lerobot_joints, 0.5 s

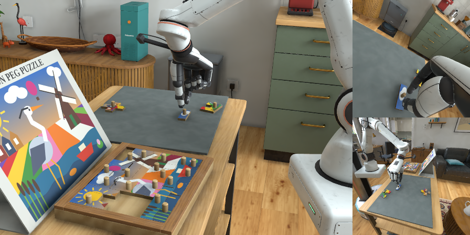R joints 28 17 106 -62 76 90, 462 -363 830, 1 1 -100, -49 -87 -1, 3, tips 22 49 177, 22 84 178, 9 62 105, -14 57 94, -30 55 85. Torso joints 364. Base. Camera 555 983 1301, -5 -93 -37, -100 4 3
{"j1.pos": 28.2, "j2.pos": 16.7, "j3.pos": 105.8, "j4.pos": -62.3, "j5.pos": 76.4, "j6.pos": 89.9, "grip.pos": 2, "thumb_x.pos": 21.8, "thumb_y.pos": 48.7, "thumb_z.pos": 176.8, "index_x.pos": 22.5, "index_y.pos": 84.5, "index_z.pos": 177.8, "middle_x.pos": 9.1, "middle_y.pos": 62.1, "middle_z.pos": 105.0, "ring_x.pos": -14.1, "ring_y.pos": 57.0, "ring_z.pos": 93.9, "little_x.pos": -30.3, "little_y.pos": 55.1, "little_z.pos": 84.7, "t1.pos": 363.8, "forward.pos": 0.0, "left.pos": 0.0, "turn_left.pos": 0.0}

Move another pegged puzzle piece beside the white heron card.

{"j1.pos": 29.3, "j2.pos": 17.7, "j3.pos": 106.1, "j4.pos": -63.4, "j5.pos": 75.0, "j6.pos": 91.3, "grip.pos": 2, "thumb_x.pos": 21.7, "thumb_y.pos": 48.7, "thumb_z.pos": 176.8, "index_x.pos": 22.3, "index_y.pos": 84.4, "index_z.pos": 177.8, "middle_x.pos": 9.1, "middle_y.pos": 62.1, "middle_z.pos": 105.1, "ring_x.pos": -14.3, "ring_y.pos": 57.7, "ring_z.pos": 93.1, "little_x.pos": -29.7, "little_y.pos": 55.7, "little_z.pos": 84.1, "t1.pos": 363.8, "forward.pos": 0.0, "left.pos": 0.0, "turn_left.pos": 0.0}
